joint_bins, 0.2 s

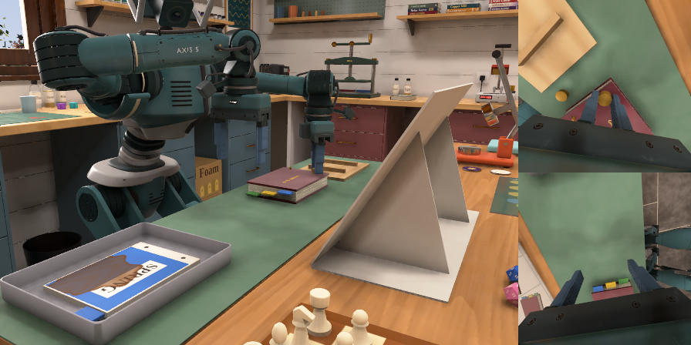R joints 103 55 -92 112 100 -95 -32, 417 -232 122, 0 1 -100, -100 1 0, 80. L joints 85 21 -83 92 85 -95 -72, 466 50 48, 1 0 -100, 61 -79 0, 23. Torso joints 262. Base. Camera 871 -941 291, -49 84 -23, 86 50 1

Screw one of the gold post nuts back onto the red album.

128 128 128 128 128 128 128 186 128 128 128 128 128 129 111 39 128 128 128 128
